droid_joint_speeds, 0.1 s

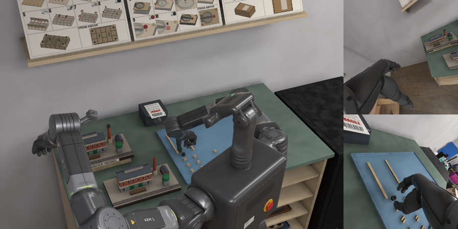R joints 83 36 -108 86 60 -94 139, 498 -295 52, 0 0 -100, 12 -99 0, 30, tips 15 24 125, 24 69 126, 6 69 125, -9 40 66, -21 39 60. L joints 5 120 25 100 113 -76 22, 382 396 501, 0 0 -100, -100 0 0, 96, tips 15 12 123, 21 -106 124, 4 -106 125, -13 -107 122, -28 -104 102. Torso joints 387. Base. Camera -587 888 1454, 56 -57 -60, -71 -71 1

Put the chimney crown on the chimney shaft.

[-0.25, -0.15, -0.06, -0.28, -0.12, 0.22, 0.04, 0.68, 0.000, 0.000, 0.000, 0.000, 0.000, 0.000, 0.000, 0.000, 0.000, 0.000, 0.000, 0.000, 0.000, 0.000, 0.000, 0.03, -0.12, -0.10, 0.18, -0.13, 0.09, 0.09, 0.00, 0.000, 0.000, 0.000, 0.000, 0.000, 0.000, 0.000, 0.000, 0.000, 0.000, 0.000, 0.000, 0.000, 0.000, 0.000, 0.067, 0.000, 0.000, 0.00]
